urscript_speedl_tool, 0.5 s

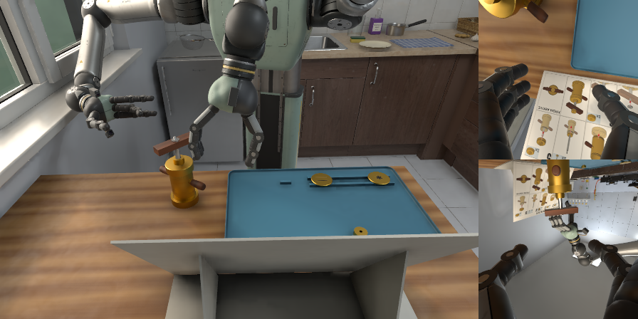R -316 334 714, 76 0 -64, 64 1 76, 80, tips 0 -50 145, 23 102 129, 0 48 147, -23 102 129. L -42 313 499, -23 93 -27, 97 22 -7, 82, tips 0 55 145, 23 -46 146, 0 -45 146, -23 -47 147. Base. Camera 505, -2 55 84, 100 3 0

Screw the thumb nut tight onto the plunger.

speedl(in_tool([0.000, 0.000, 0.000, 0.00, 0.00, 0.00]), a=5) # right
rq_move(94) # right
set_thumb([0.000, 0.000, 0.000]) # right
set_index([0.000, 0.000, 0.000]) # right
set_middle([0.000, 0.000, 0.000]) # right
set_ring([0.000, 0.000, 0.000]) # right
speedl(in_tool([-0.047, 0.196, 0.040, -0.03, -0.28, 0.29]), a=5) # left
rq_move(150) # left
set_thumb([0.000, -0.026, 0.001]) # left
set_index([0.000, 0.026, 0.000]) # left
set_middle([0.000, 0.021, 0.000]) # left
set_ring([0.000, 0.027, 0.000]) # left
set_base([0.000, 0.000, 0.000])
